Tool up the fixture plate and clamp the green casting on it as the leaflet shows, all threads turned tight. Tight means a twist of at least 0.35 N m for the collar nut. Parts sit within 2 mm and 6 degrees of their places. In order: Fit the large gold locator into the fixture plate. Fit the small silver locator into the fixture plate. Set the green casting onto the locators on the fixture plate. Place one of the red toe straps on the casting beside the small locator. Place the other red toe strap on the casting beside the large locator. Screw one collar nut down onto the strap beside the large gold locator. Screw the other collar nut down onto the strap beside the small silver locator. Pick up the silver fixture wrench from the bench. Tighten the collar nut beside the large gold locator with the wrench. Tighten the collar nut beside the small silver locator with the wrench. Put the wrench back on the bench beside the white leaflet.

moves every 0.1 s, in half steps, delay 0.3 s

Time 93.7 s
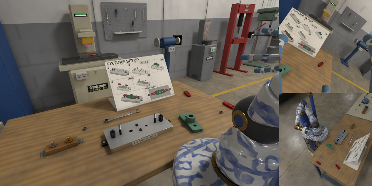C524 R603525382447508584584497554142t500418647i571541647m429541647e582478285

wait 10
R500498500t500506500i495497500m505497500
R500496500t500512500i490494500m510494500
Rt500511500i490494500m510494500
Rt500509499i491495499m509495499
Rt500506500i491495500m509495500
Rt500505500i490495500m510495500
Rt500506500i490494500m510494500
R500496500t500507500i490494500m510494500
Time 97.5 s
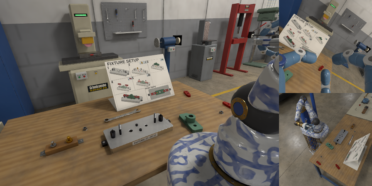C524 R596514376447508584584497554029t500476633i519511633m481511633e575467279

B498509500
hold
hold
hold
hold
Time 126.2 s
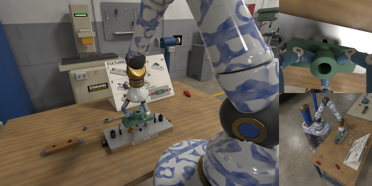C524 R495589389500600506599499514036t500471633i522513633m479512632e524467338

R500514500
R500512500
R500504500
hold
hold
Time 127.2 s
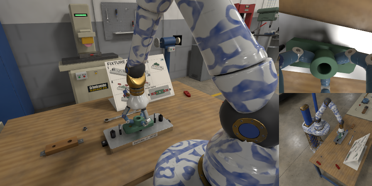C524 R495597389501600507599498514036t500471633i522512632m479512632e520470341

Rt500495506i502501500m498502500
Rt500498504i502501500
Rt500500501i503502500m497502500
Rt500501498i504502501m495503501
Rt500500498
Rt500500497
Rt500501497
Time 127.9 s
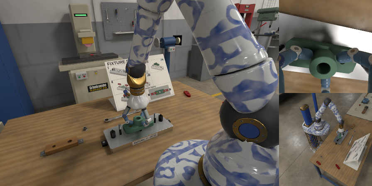C524 R496597389501600507599498514046t500466638i526515633m475514633e520470341

hold
R500498500
R500488500
R500472500
R500460500
R500454500
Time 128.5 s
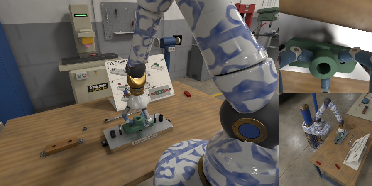C524 R496596389501600507599498514050t500467634i528516634m471517633e520470341

R516460504
R541470515501498503500
R575482527508496506500
R601492538517496511500
R618498540524496510500
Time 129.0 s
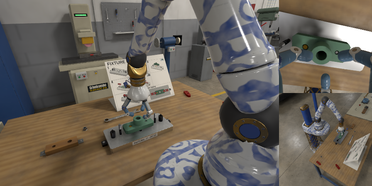C524 R498586389501600508599498514050t500467634i528516634m471517633e525466336

R623502542529496508500
R622506544530496501500
R622508544526496494500
R621510543522498489500
R622512544521498487500
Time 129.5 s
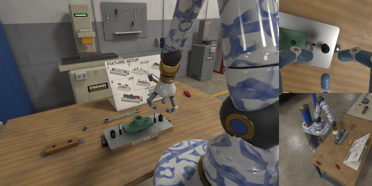C524 R526585400492596526598503519050t500467634i528516634m471517633e540461334

R622514544520498484500
R622514546519500480500
R618514545519500480500
R618516545517500481500
R622516546512500481500e545526543
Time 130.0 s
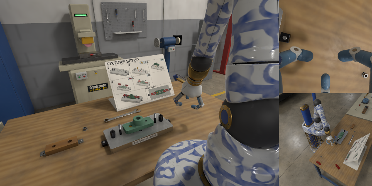C524 R559588413501590543597489520050t500467634i528516634m471517633e555462340

R621518548503500482500e535530545
R616518550488500488500
R616518550468498498500
R614518549454498507500
R605516545448496515500
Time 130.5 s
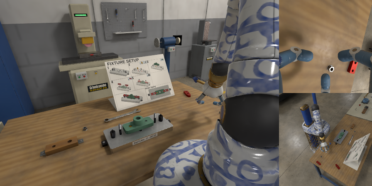C524 R588591424514585551594473519050t500467634i528516634m471517633e568468350

R601518544450496521500
R602522542457496519500
R587526536469498513500
R559526524484498508500
R531518513495500502500
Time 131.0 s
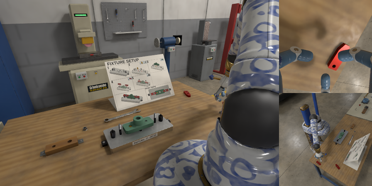C524 R619598436504599512595492530050t500467634i528516634m471517633e584486366

R511508505
hold
hold
hold
hold
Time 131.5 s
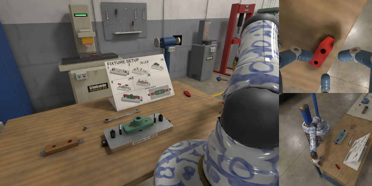C524 R630602440499600500595501532050t500467634i528516634m471517633e594506375

hold
R499500502
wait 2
R500498500
hold
R501502498
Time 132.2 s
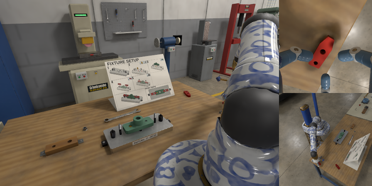C524 R630602440500600500595500532050t500467634i528516634m471517633e594506375

R501518492
R504534486
R503536488
R502530494
R501516498
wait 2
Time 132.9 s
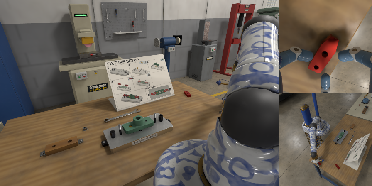C524 R630609438499600500595500532050t500467634i528516634m471517633e594507375

R500500500
hold
hold
R500500500
hold
hold
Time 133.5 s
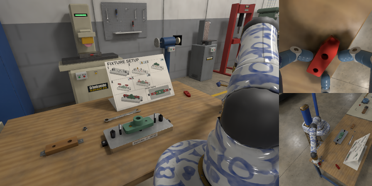C524 R630610438500600500595500532050t500467634i528516634m471517633e595508376

hold
R500502500t500505499i496498499m505497499
R500504500t500511499i491495499m510494499
R498504499i490495499m510494499
R498504499t500496500i490494499m510494499
Ri501500499m511492499
R500504500i503500499m511492499
Rt500508498i499498499m498499499
Rt500512497i493495497m498500498
